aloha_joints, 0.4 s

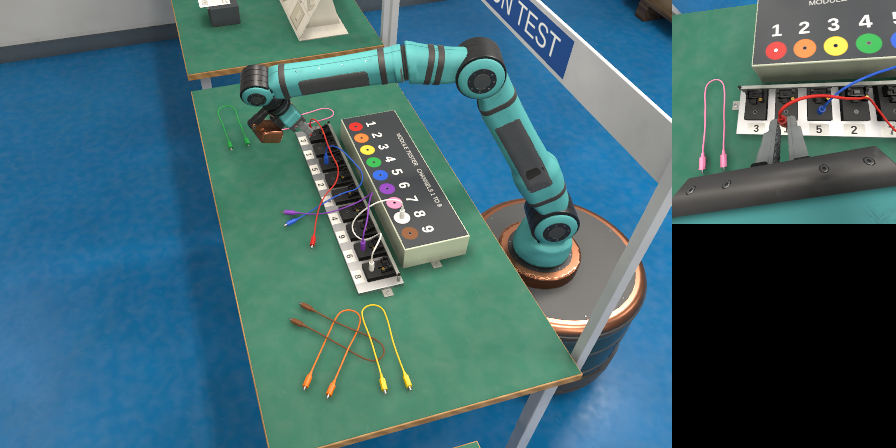R joints 10 26 74 -18 111 -31, 778 -194 914, -56 -18 -81, -32 95 0, 11. Base. Camera 925 1175 1962, -11 -68 -72, -99 17 0
[0.180, 0.457, 1.290, -0.306, 1.937, -0.535, 0.10, 0.000, 0.000, 0.000]

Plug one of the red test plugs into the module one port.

[0.197, 0.414, 1.404, -0.307, 1.865, -0.529, 0.00, 0.000, 0.000, 0.000]
